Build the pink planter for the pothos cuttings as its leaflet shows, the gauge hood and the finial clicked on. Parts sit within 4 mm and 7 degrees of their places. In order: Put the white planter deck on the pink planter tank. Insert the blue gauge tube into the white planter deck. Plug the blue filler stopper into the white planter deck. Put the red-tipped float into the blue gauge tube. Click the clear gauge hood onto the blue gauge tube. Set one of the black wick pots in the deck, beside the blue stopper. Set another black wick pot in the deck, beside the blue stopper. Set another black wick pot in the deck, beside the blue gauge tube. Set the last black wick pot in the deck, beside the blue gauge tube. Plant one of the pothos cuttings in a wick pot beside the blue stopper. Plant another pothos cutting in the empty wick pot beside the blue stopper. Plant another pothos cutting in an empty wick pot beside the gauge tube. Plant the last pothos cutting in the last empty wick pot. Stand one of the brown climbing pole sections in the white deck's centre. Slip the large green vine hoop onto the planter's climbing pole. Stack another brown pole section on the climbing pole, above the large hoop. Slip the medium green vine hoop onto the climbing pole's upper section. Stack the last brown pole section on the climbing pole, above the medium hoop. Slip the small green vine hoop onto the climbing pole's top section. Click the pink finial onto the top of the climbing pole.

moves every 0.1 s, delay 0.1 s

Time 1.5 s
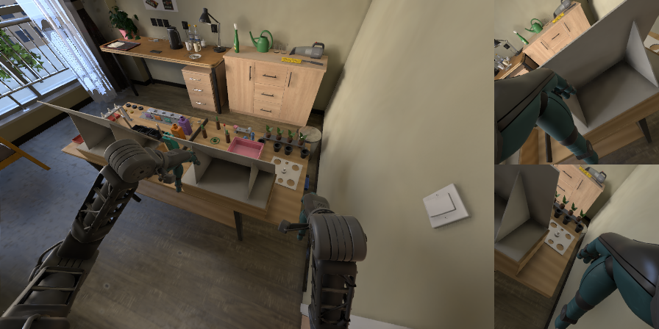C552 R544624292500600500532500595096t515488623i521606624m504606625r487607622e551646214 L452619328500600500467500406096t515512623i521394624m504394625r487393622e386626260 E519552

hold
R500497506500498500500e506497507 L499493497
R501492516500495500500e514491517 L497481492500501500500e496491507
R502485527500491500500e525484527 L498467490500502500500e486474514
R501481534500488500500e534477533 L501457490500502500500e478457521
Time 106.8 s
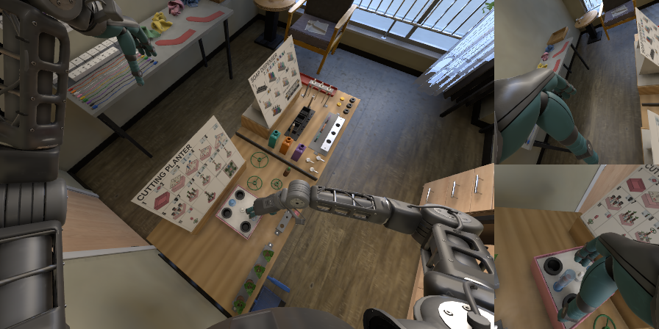C566 R515681270500600491400499492083t515497625i524596626m506596625r490540565e621611254 L432573355500600500499500400096t515512623i521394624m504394625r487393622e399575263 E490566

R512506449490507500500
R512507450490507500500
R510509456492506500500
R507512464494505500500
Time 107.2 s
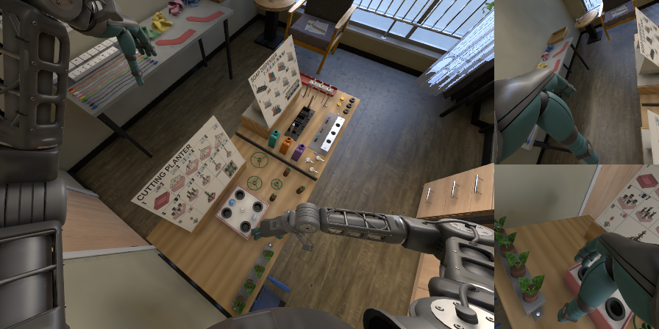C566 R520683247498597477400499504083t515497625i524596626m506596625r490540566e628609245 L432573355500600500499500400096t515512623i521394624m504394625r487393622e399575263 E490566

R504515477496503500500
R502517490497502500500
R500511498
R500504500
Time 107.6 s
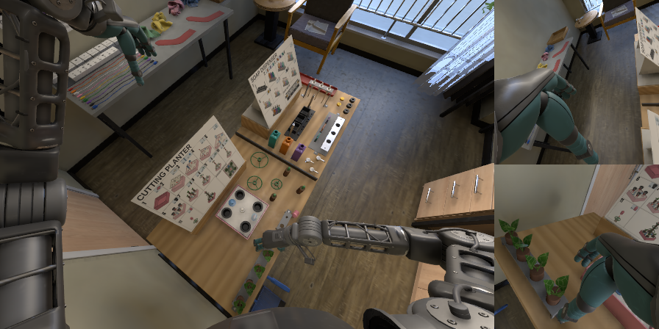C566 R521690239497596471400499508083t515497625i524596626m506596625r490540566e629610240 L432573355500600500499500400096t515512623i521394624m504394625r487393622e399575263 E490566

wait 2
R500500500
hold
R500506498t500504500i500496500m500495500
R501516494
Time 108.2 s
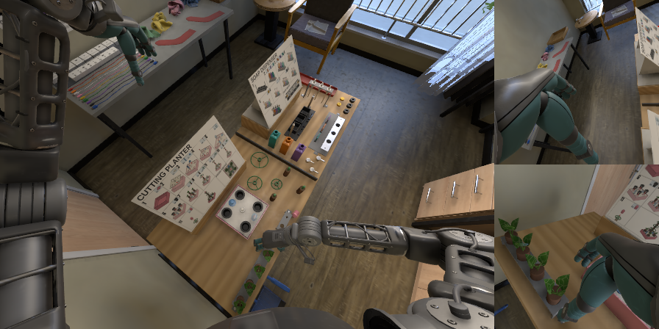C566 R521691238497596471400499508081t515498625i524595626m506595625r490540566e629610240 L432573355500600500499500400096t515512623i521394624m504394625r487393622e399575263 E490566

R500522491t500504500i500496500m500495500
R500522492t500504500i500496500m500495500
R499520494t500504500i500496500m500495500
R499518494t500504500i500496500m500495500
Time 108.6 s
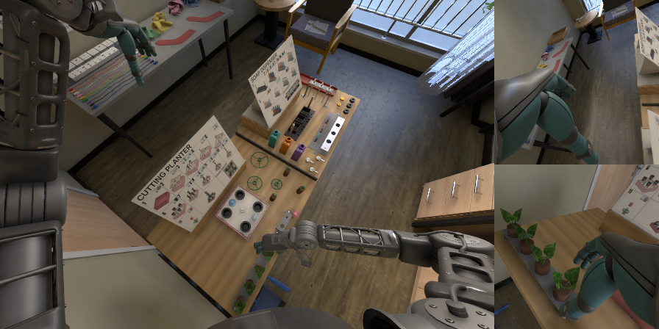C566 R521699235497596471400499508071t515503625i524590626m506589625r490540566e627613239 L432573355500600500499500400096t515512623i521394624m504394625r487393622e399575263 E490566

R500516495t500504500i500495500m500495500
R500515496t500504500m500495500
R500513496t500504500i500495500m500495500
R500511496t500504500i500495500m500495500
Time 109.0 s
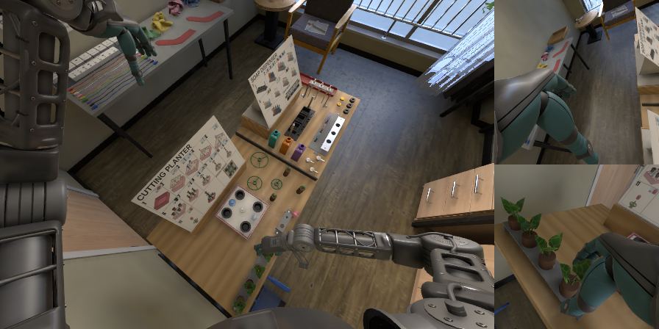C566 R521706233497596471400499508060t515508625i524584625m506582625r490540566e625617238 L432573355500600500499500400096t515512623i521394624m504394625r487393622e399575263 E490566

R500507498t500504500i500495500m501495500
R500503499t500504500i500495500m501495500
Rt500504500i500495500m500495500
Rt500504500i500495500m500495500
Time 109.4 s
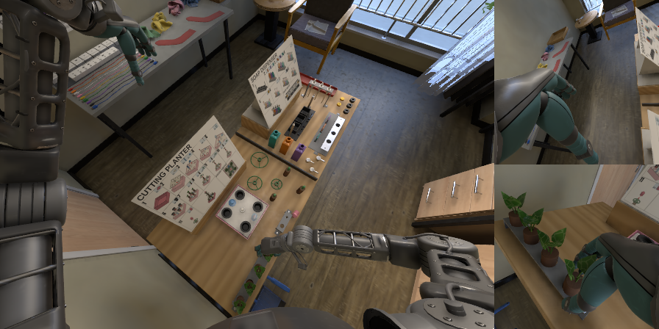C566 R521709232497596471400499508048t515513625i524577626m507575625r490540566e624618237 L432573355500600500499500400096t515512623i521394624m504394625r487393622e399575263 E490566

Rt500504500i500495500m500495500
Rt500505500i500495500m500495500
Rt500505500i500495500m500495500
Rt500505500i500494500m500495500
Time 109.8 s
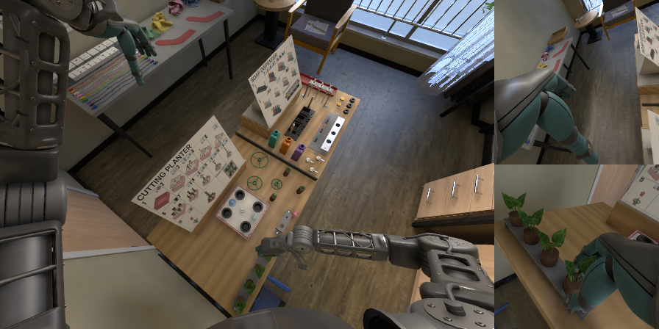C566 R521709232497596471400499508036t515519625i524571626m506569625r490540566e624618237 L432573355500600500499500400096t515512623i521394624m504394625r487393622e399575263 E490566

Rt500505500i500494500m500495500
Rt500505500i500494500m500500499
Rt500501500i500497500
Rt500506499i499497499m500495499r500500499
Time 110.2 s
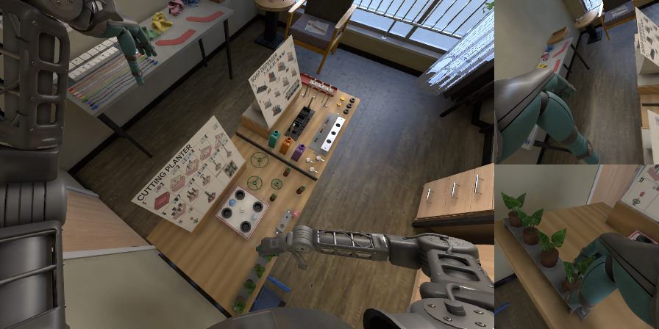C566 R521709232497596471400499508029t515523625i524566626m507568625r490540566e624618237 L432573355500600500499500400096t515512623i521394624m504394625r487393622e399575263 E490566

R500495500t501511497i499494498m500492498r500500497
R500485500t501512497
R501474500t501512497i499493498m499492498r500500497
R500465500r500500497
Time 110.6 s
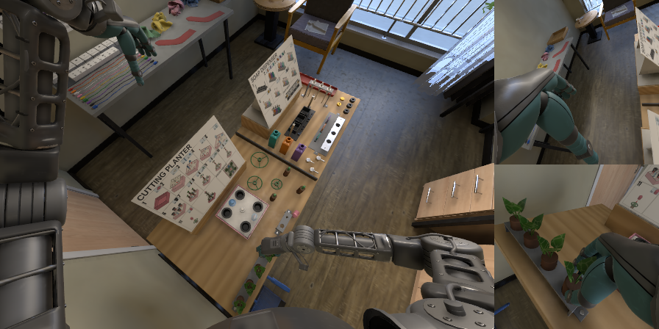C566 R521703232497596471400499508026t515524624i524565625m506566625r490540563e626616237 L432573355500600500499500400096t515512623i521394624m504394625r487393622e399575263 E490566

R497464503
R492470507r500500497
R483478516t501514497
R473485525r500501497e483512519
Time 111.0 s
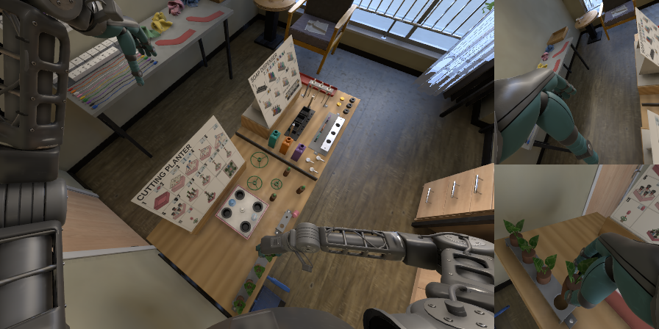C566 R519690235497596472400500508026t515524624i523565625m506565626r490540560e628613238 L432573355500600500499500400096t515512623i521394624m504394625r487393622e399575263 E490566

R466490532
R463493535r500501498
R462496535
R461496535500499500500
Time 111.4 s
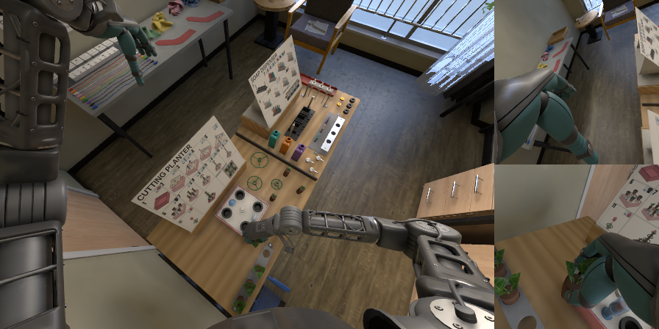C566 R502687250497596471400500508026t515524624i523565625m506565626r490541557e614622249 L432573355500600500499500400096t515512623i521394624m504394625r487393622e399575263 E490566

R462496536t500513497r500502499
R462496536
R462497535t500516496i499492498m500492497
R463498534t501518496i499491498m500491497
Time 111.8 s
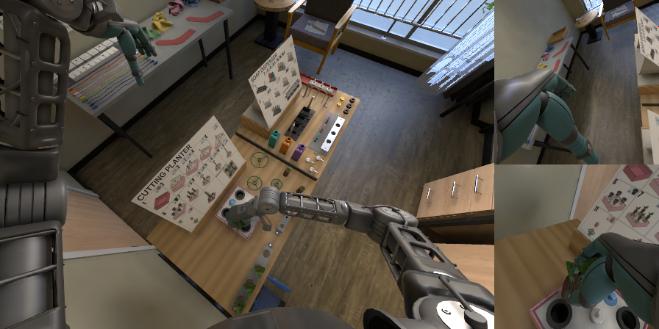C566 R487685264498596471400500507026t515524624i523565625m506565626r490543556e602626257 L432573355500600500499500400096t515512623i521394624m504394625r487393622e399575263 E490566

R468501531
R474504525
R483509516500500500500m500491496
R493513507
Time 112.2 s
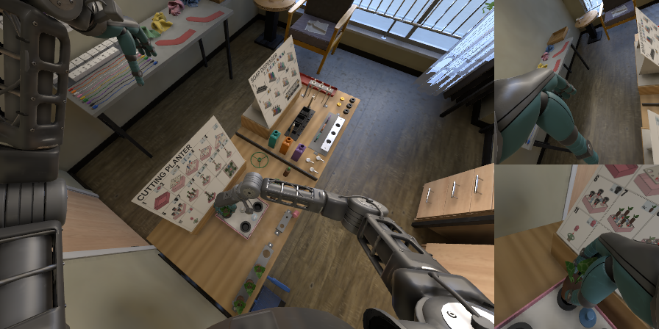C566 R474687277498596471400500506025t515524624i524564626m506565626r490543556e584629265 L432573355500600500499500400096t515512623i521394624m504394625r487393622e399575263 E490566

R499513501
hold
hold
hold
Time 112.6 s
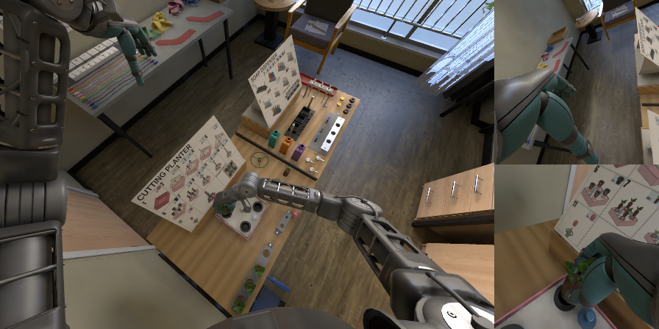C566 R473690277498596471400500507025t515524624i524564626m506565625r490543556e583630264 L432573355500600500499500400096t515512623i521394624m504394625r487393622e399575263 E490566

hold
R500501499501498500500
R499502499503496499500
R499502499503496499500
R499503499503496499500
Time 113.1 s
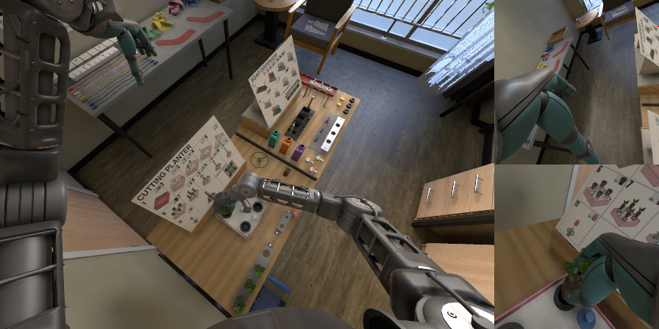C566 R473691277499596473400500504025t515524624i524564626m506565625r490543556e582629265 L432573355500600500499500400096t515512623i521394624m504394625r487393622e399575263 E490566

R500509500
R499513500
R500517500
R500518500
